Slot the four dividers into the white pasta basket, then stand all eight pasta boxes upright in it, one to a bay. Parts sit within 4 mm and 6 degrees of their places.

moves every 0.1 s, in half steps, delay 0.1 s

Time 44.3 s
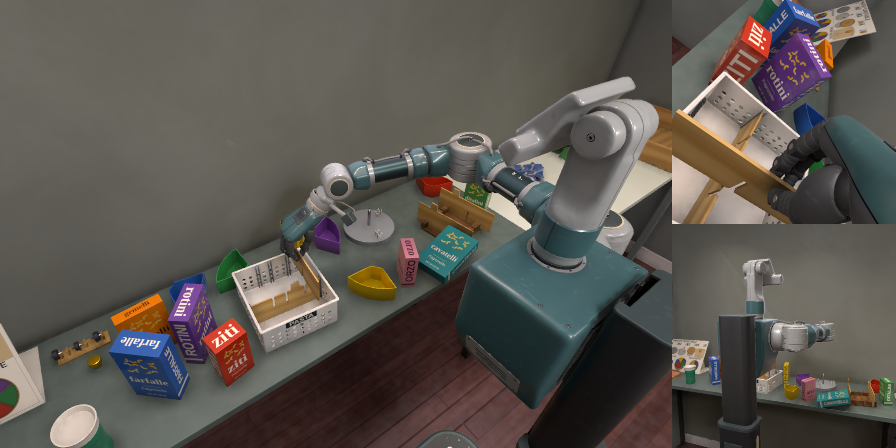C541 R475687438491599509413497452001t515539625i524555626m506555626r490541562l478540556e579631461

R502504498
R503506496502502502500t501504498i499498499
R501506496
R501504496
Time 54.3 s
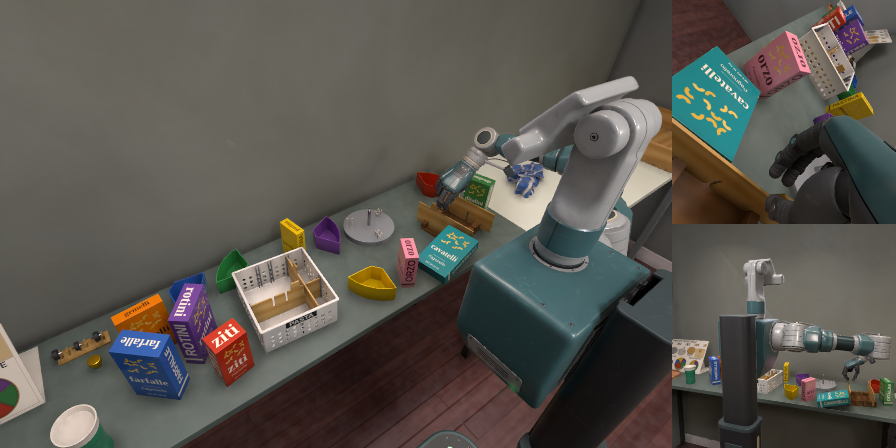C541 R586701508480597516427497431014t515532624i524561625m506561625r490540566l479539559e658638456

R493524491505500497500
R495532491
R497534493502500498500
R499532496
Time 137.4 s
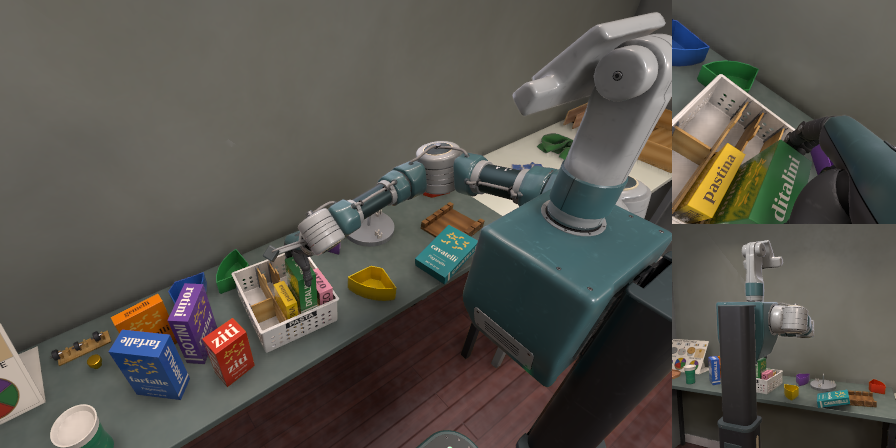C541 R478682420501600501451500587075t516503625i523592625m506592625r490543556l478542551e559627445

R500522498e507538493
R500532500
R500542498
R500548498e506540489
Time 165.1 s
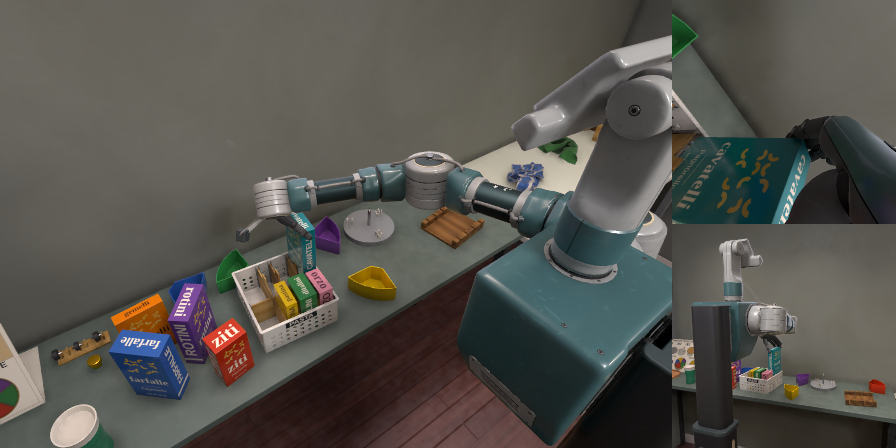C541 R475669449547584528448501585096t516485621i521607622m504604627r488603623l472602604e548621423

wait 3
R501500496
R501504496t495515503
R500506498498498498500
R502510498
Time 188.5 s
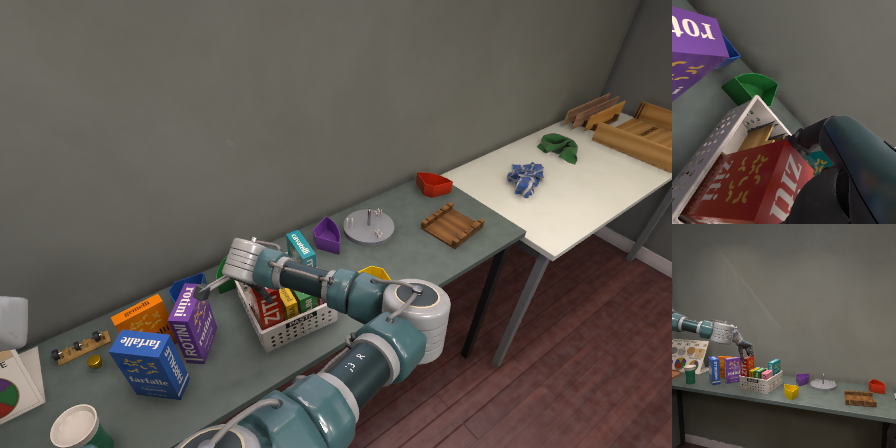C541 R455684409525596515451499587079t516500625i523598627m506590626r490543556l478542551e529628341

R498546498
R498544498
R500538498
R499528496t500520501
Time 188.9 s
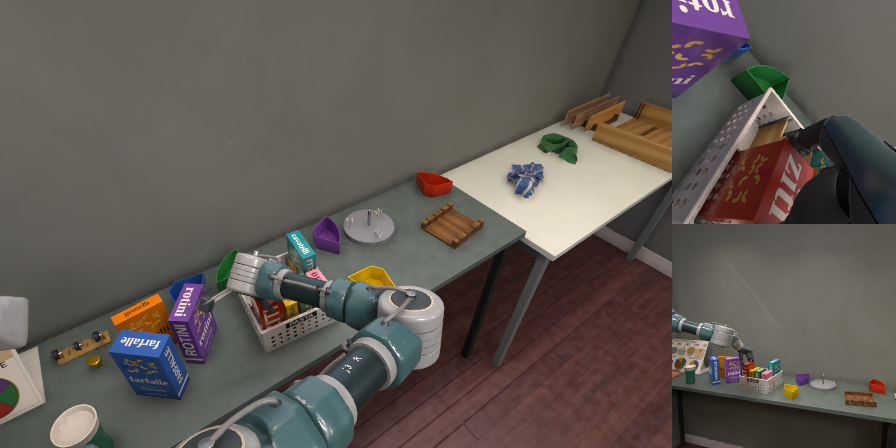C541 R455693410525596515451499587079t516500625i524598627m506590626r490543556l478542551e527631341

R499520496
R498510498
R498506498
hold
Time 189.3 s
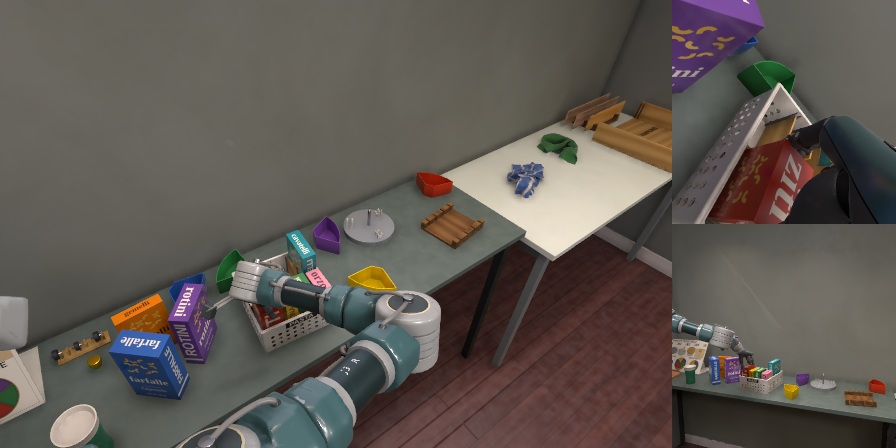C541 R455698410525596515451499587079t516500625i524598627m506590626r490543556l478542551e527633341

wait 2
R498500498t500510501i500498501m500496500
Rt500499500i500501500m500499500
Rm500501500
Rt500498500i500501500m500501500
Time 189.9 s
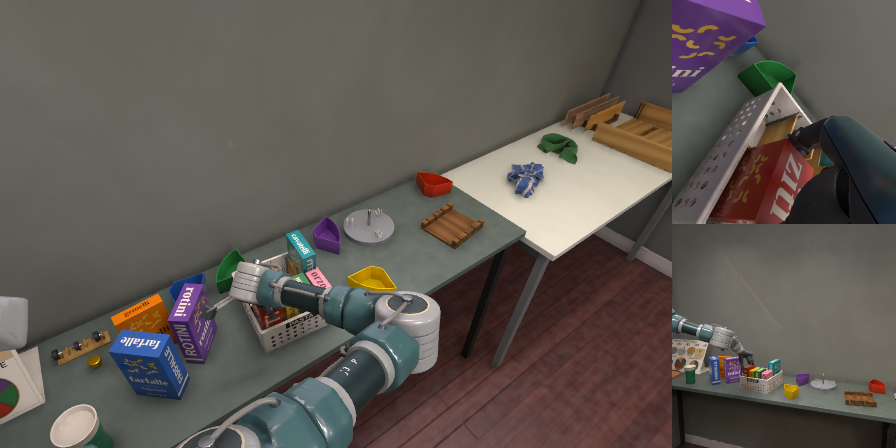C541 R455698410525596515451499587082t516498625i524599627m506591626r490543556l478542551e527634341

Rm500501500
hold
R499496496
R499490496
R500480498t501502501
R498470498
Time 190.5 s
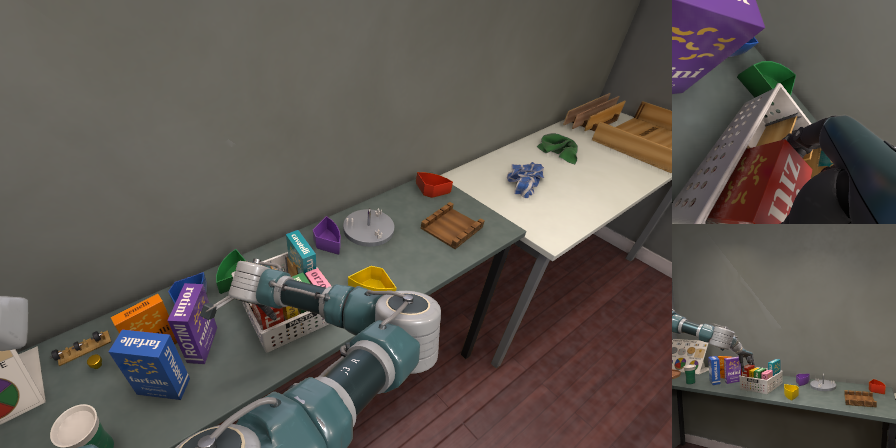C541 R455697409525596515451499587085t515496625i524599626m506592626r490543556l478542551e527634341

R498462498t500501500
R498454498
R498458498t500499500m500502500r500499502l500499501
R498468498t500497500i500502500m500508500r500498503l501498503
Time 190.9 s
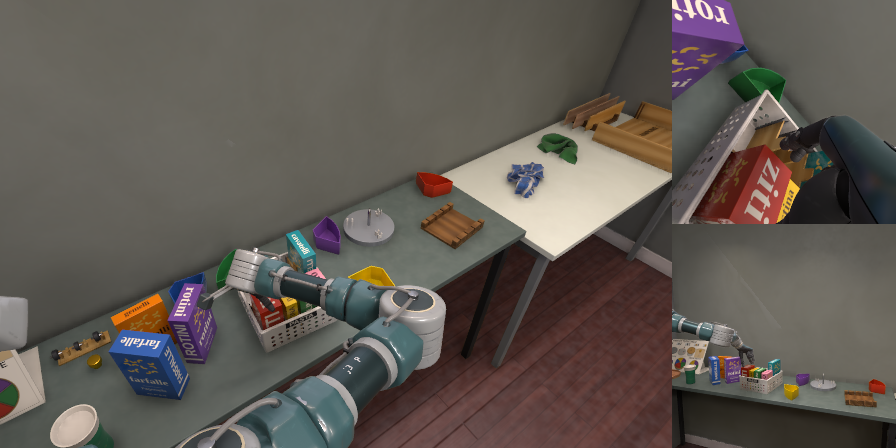C541 R455689409525596516450499587083t516498625i523598627m506593626r490543556l478542551e528631341

R500480498t500497499r501497504l501497504
Ri500501499r500499506l501499505
Rt499498499
Rr500500504l500500502
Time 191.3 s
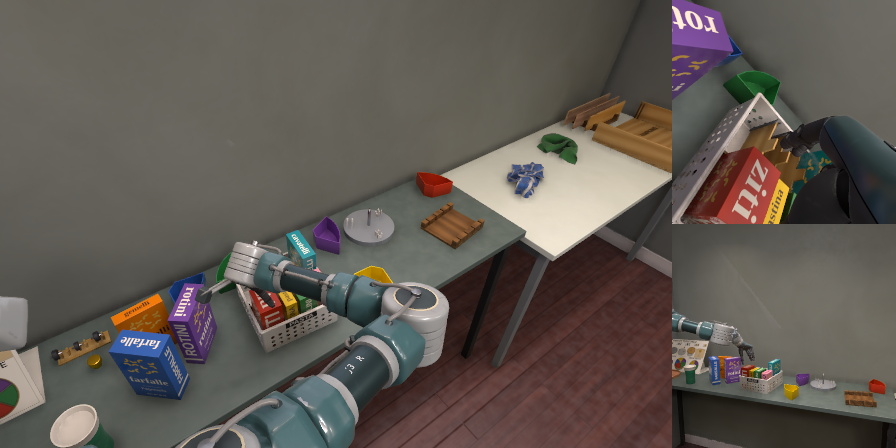C541 R456685409525596515451499587090t516494625i524599626m506600626r490540562l479539556e528629341

Rl500500502
Rr500500502
R496498497t500504500i500498500m500498500l501500502
R488494496t500509500i500492500m500493500r500500501e495492507
R479490495502498498500t500513500i500489500m500489500
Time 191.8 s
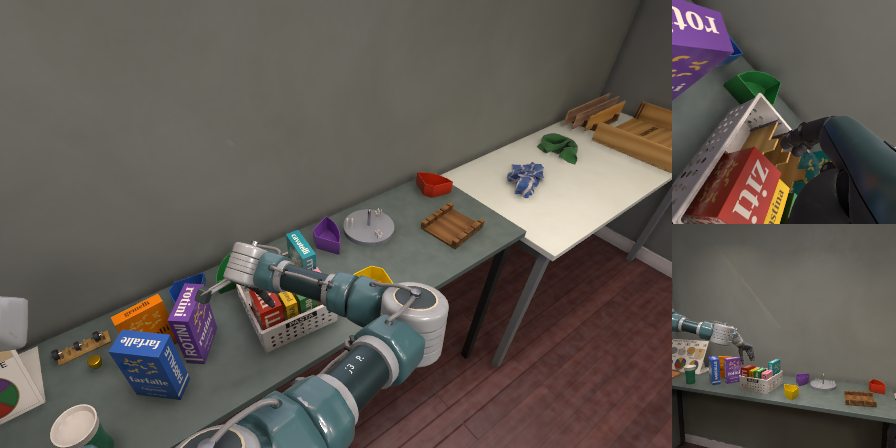C541 R455685409525596515451499587088t515496624i523598626m506599626r490540566l479539559e528629341

R461484490503496496500t500512500i500489500m500489500
R445480486503496496500t500512500i500489500m500489500
R425472485505496495500t500505500i500490500m500489500
R410468483505494495500t500504500i500496500m500495500
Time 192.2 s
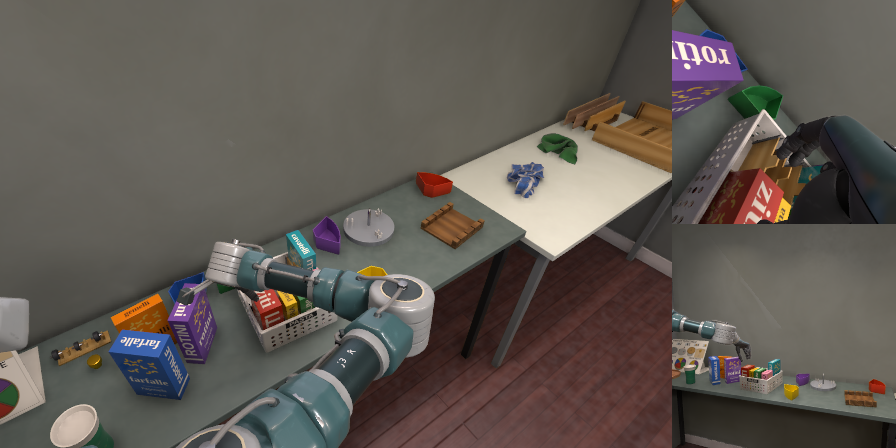C541 R446682408527595518448499586058t515511624i523583626m506585626r490540566l479539560e524629345

R400470479505492493500t500499500
R398476479505492493500t500506500i500498500m500497499r500500499l500500499e417500542
R396482478505494493500t500501500i500498500m500498500r499500500l499500500e411500539
R394490478505492493500t500504500i500497500m500497500r500500499l500500499e406504533
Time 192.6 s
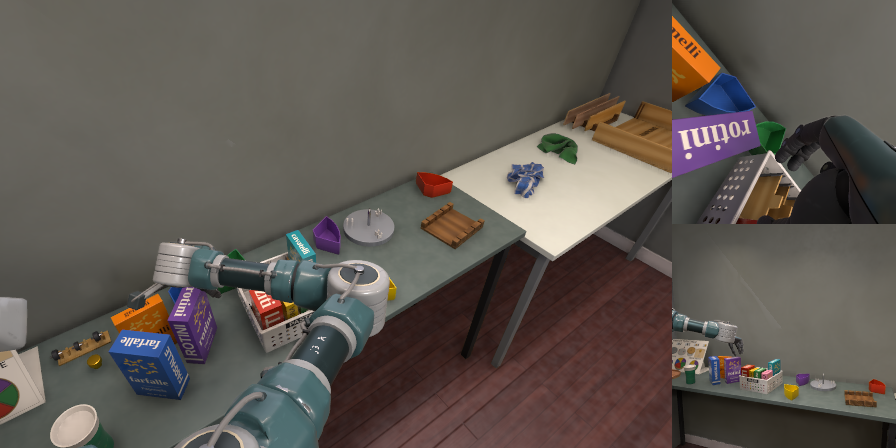C541 R425676404531593523444498583050t515515624i523579626m506579625r490540566l479539559e508630354

R394502478507492491500t499500500i500499500m501500500r500500501l500500501e403508526
R394510478507492491500t500501500l501500500e400510520
R396516478505494493500t500499500i500501500e399514511
R402518479505494495500e404508506
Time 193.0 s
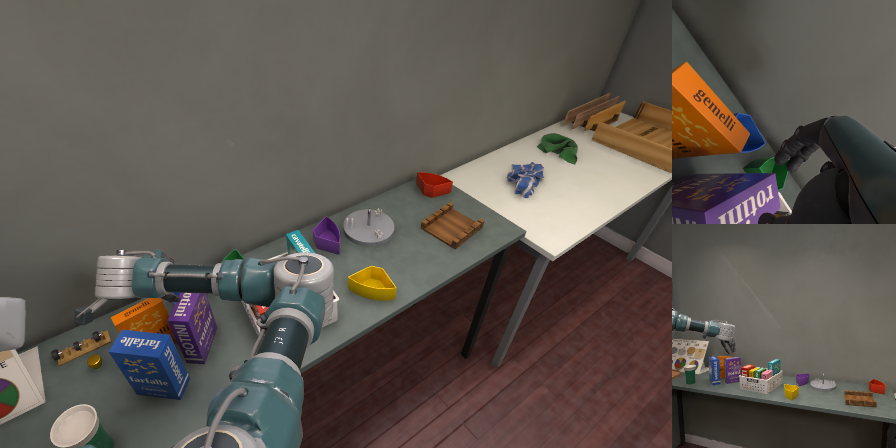C541 R403677400535589528439499580048t515516624i523578626m507579625r490540566l479539560e487631360

R418520482505494495500e419508500
R435516486503494494500
R457512490503496496500
R473508492
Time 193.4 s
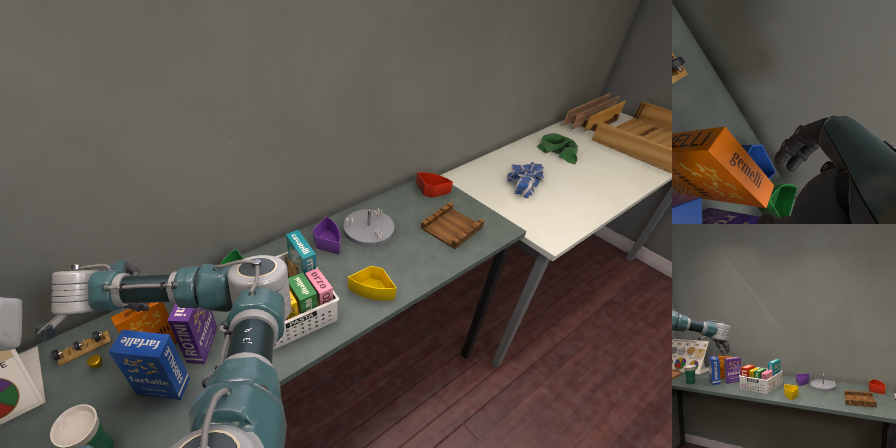C541 R387681397538587532436500577049t515515624i523579626m507579625r490540567l479539559e469633360

R487504494
hold
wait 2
R498504498
R498510498
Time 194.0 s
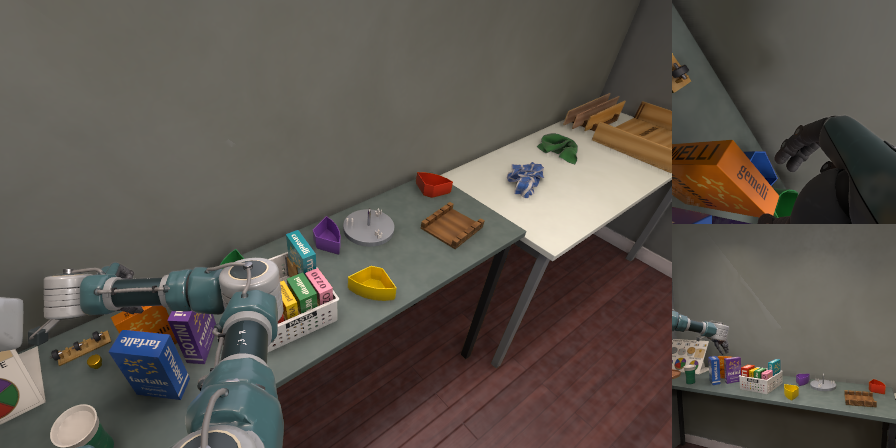C541 R385682397538587532436499577049t515515624i523579626m507579625r490540567l479539559e466634359

R496520497500498500500
R496528499
R496534499
R498534498
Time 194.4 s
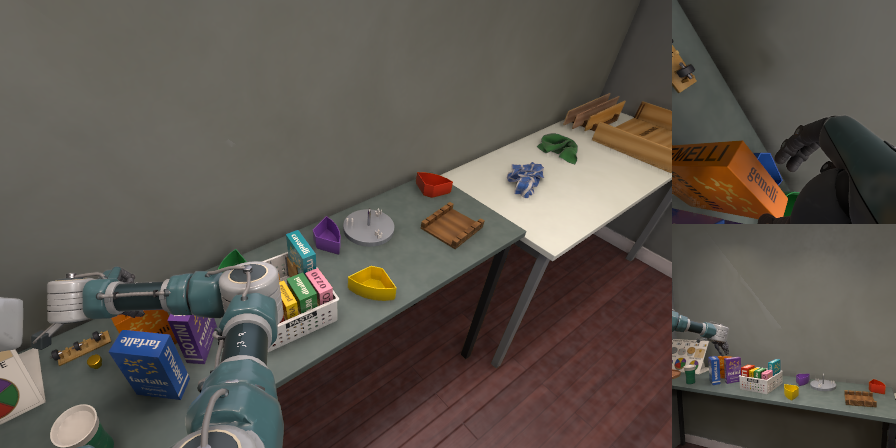C541 R384686397537587532436499576049t515515624i523579626m507579625r490540567l479539559e466636359

R499532496
R500526498
R498518498
R498512498
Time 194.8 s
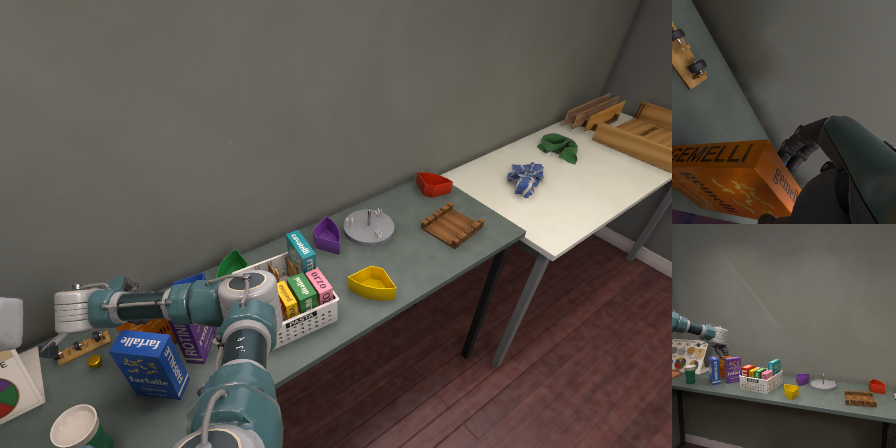C541 R384693397537587532436499576049t515515624i523579626m507579625r490540567l479539559e465640357

hold
hold
hold
Rt500505500i500494500m500495500
hold
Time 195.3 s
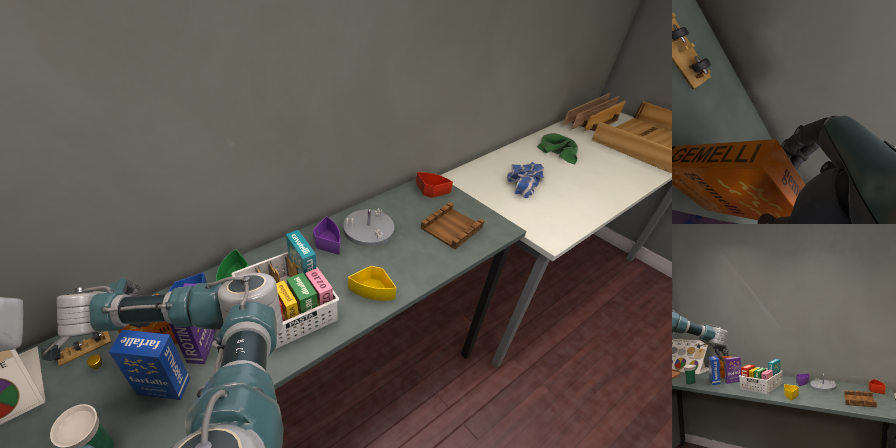C541 R384694397537587532435499576049t515515624i523578626m507579625r490540567l479539559e465641357

Rt500505500i500494500m500495500
Rt500504500i500494500m500495500
Rt500504500i500494500m500495500
Rt500504500i500494500m500495500
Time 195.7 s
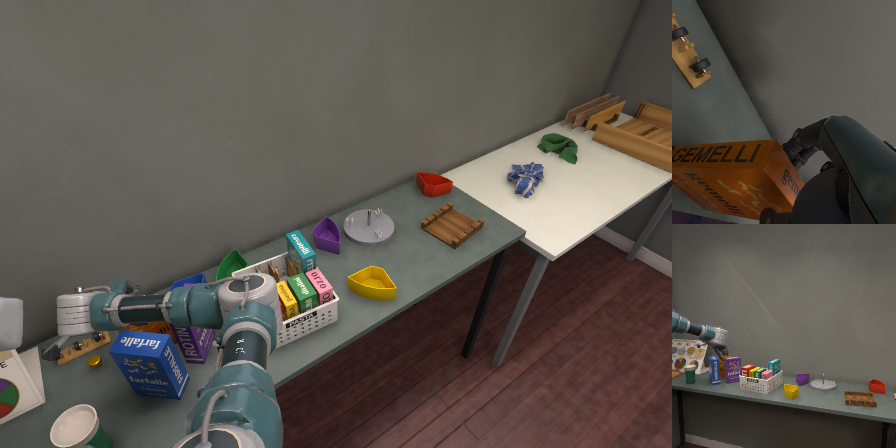C541 R384694397537587532435499576036t515520624i523571626m507572625r490540567l479539559e465640357

Rt500504500i500494500m500495500
Rt500505500i500494500m500495500
Rt500500499i500499500m500495500
Ri500500499m500495500
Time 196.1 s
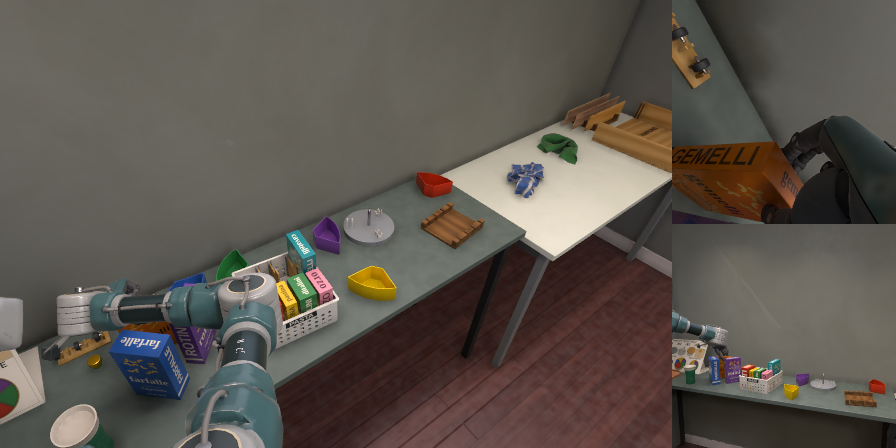C541 R384694397537587533436499576027t515524625i524565626m507566625r490540567l479539559e465640357

Rt501509498i499494498m499498499r500500499
Rt501517497i499491498m499496498r500500497l500500498
Rt502522495i499489497m499494497
Rt502520495m500493497r500500497l501500497
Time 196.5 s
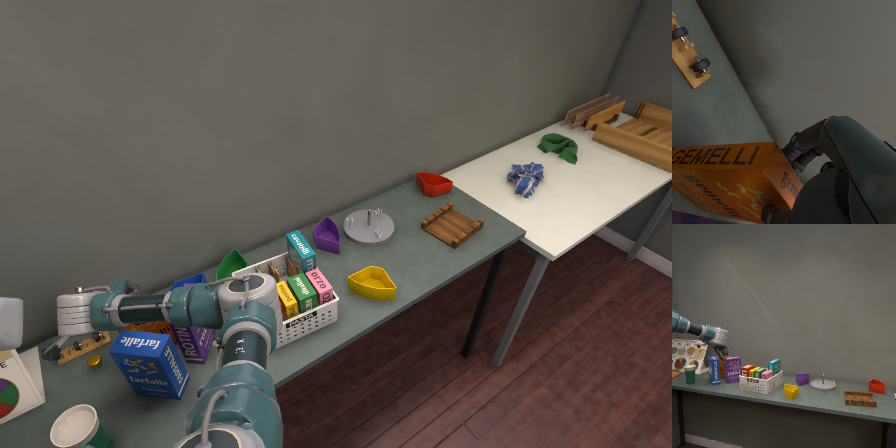C541 R384694397537587533435499576025t515524624i524564626m506565625r490540565l479539559e465640357

R498496498i498488496r500500497
R498492498r500500497l501501497
R498484498m499492497r500500497
R499478496
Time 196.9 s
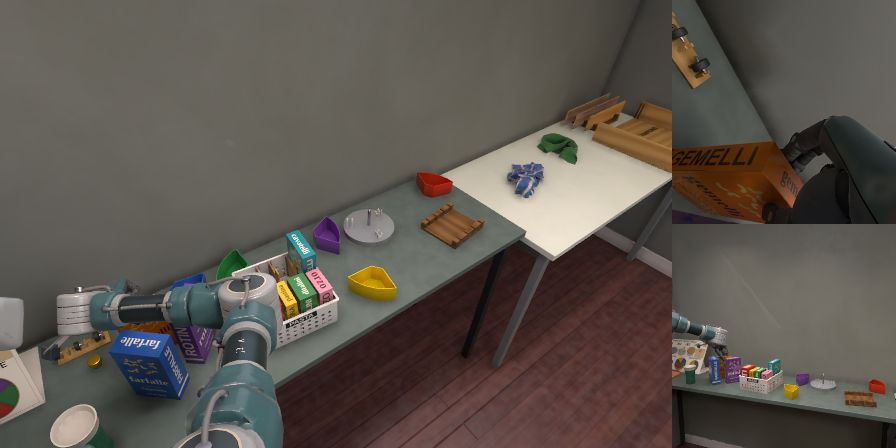C541 R384694397537587532436499576024t515525624i524564626m507564625r490540562l479539555e465640357

R499478496i499489497r500501497l500500498
R498482498e497484506
R498488498e497488504
Rr500501498l500501499
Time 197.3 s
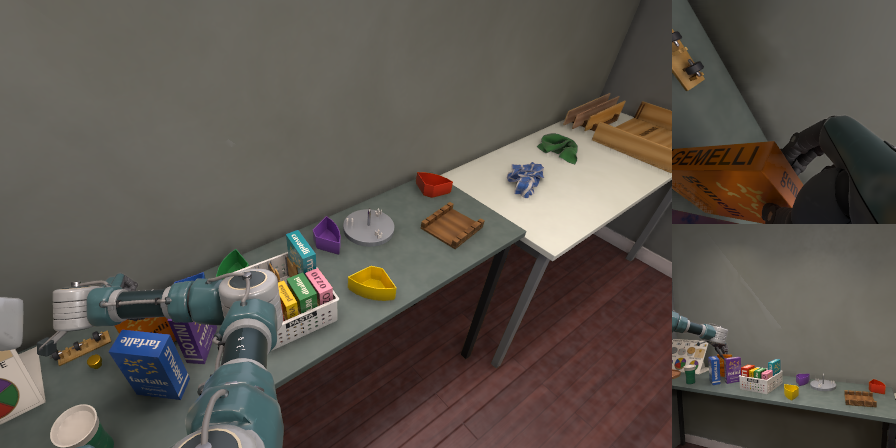C541 R384690397537587532435499576024t515525624i524564626m506564625r490541558l479540553e465638358

hold
hold
R498488498i498488496r499501499l500501499
R500474498
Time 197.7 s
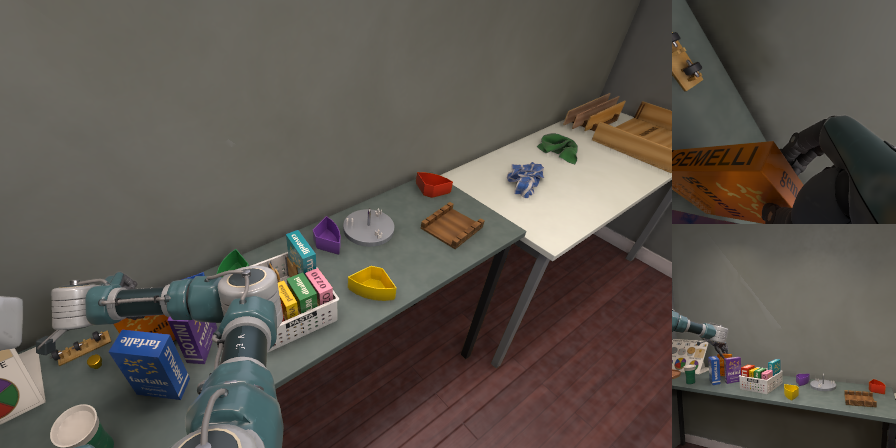C541 R384689397537587533435499576024t515525624i524564626m506564625r490542557l479541552e465638358

R500454498
R500438498500498500500
R502418498500496500500
R506404501498496500500e512452514
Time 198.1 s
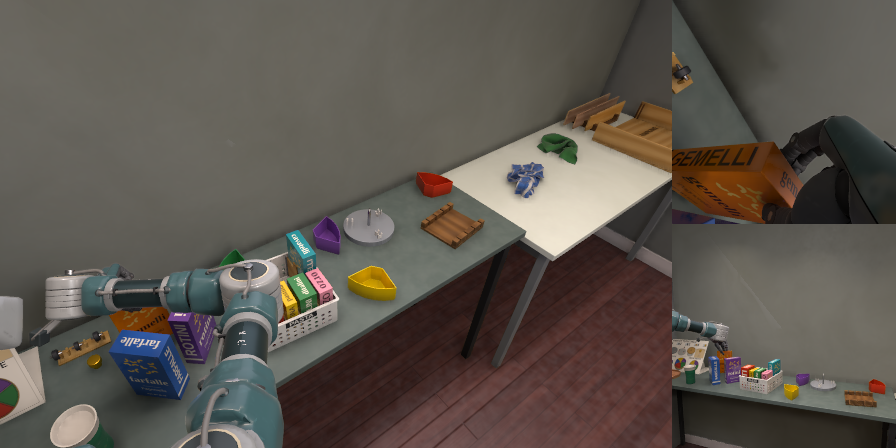C541 R384681397537587533435499576024t515525624i524563626m506564625r490542556l478542551e466634359

R514394504498494500500e518444515
R519394509498490502500e530446513
R530400515496484501500e547452509
R543410521493476503500e564458505
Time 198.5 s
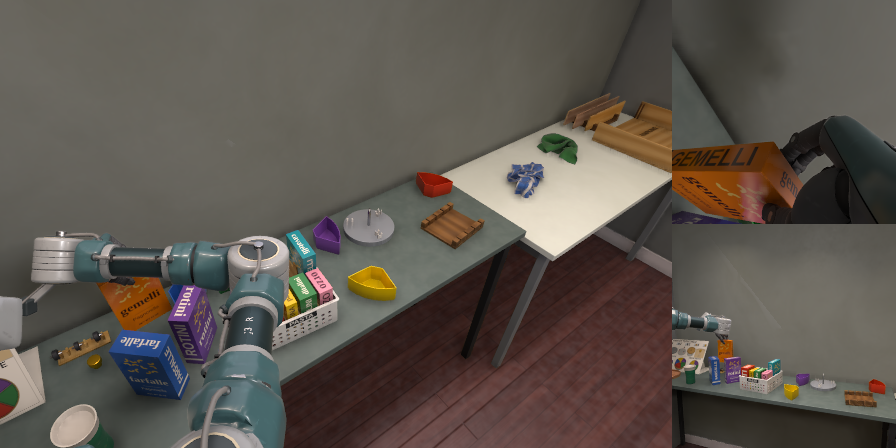C541 R387660398535588534431499573024t515525624i524563626m506564625r490542556l478542551e471623362

R556426529491470503500e581468500
R568442534491464505500e590478493
R579462540493458505500
R585476543493454505500
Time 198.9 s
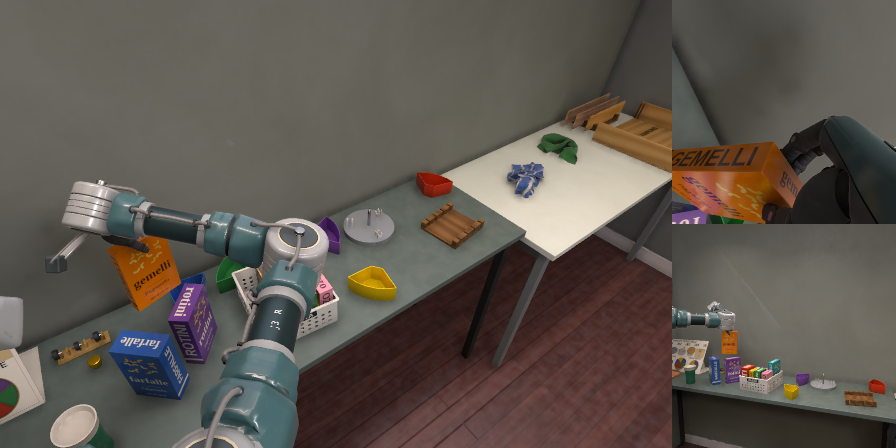C541 R399644405525590535417501556024t515525624i524563626m506564625r490542556l478542551e487616362

R583492543495454503500
R579500542497454504500
R575508539499456504500
R571510537501460504500
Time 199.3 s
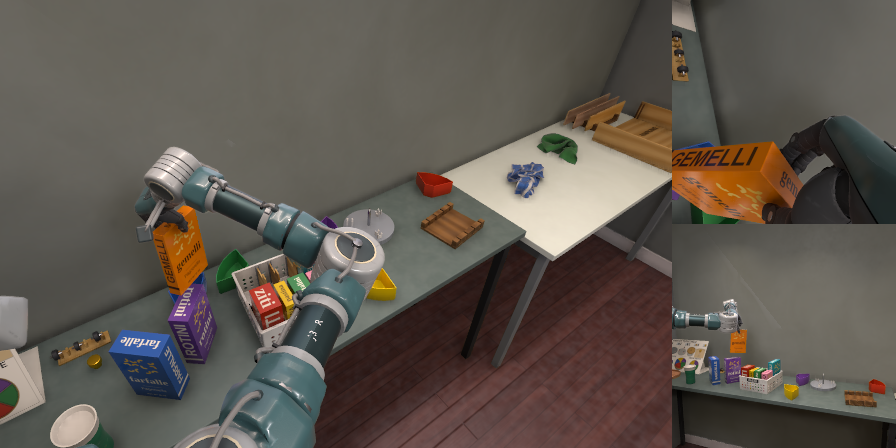C541 R416642415510592538403500526024t515525624i524563626m506564625r490542556l478542551e506617357

R570516535502460502500
R570518535504460503500
R569520537506460503500
R570524535506462501500
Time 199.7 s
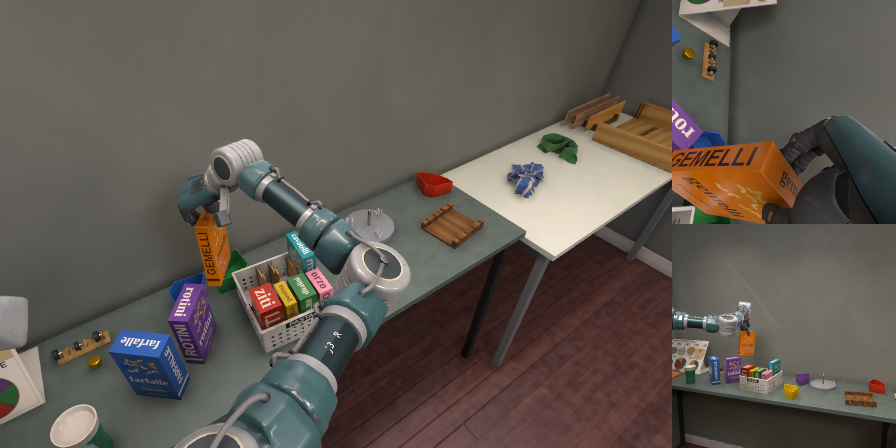C541 R431645423496591540400497496024t515525624i524563626m506564625r490542556l478542551e514621353

R570526535508460499500
R570526535508460499500
R562524531508464501500e480500509
R553522526510470501500e480496511
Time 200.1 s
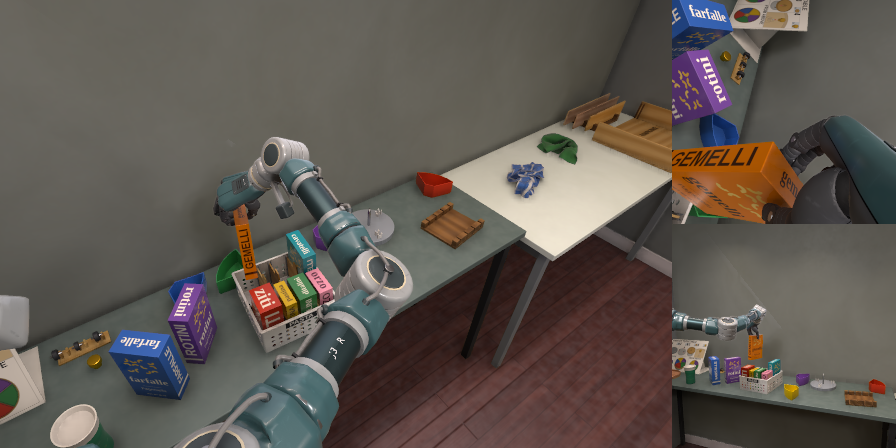C541 R446650432483589542405497468024t515525624i524563626m506564625r490542556l478542551e514624353

R538514518508478499500t501518495m500493497r500501499
R523508509504486499500
R510502503
hold
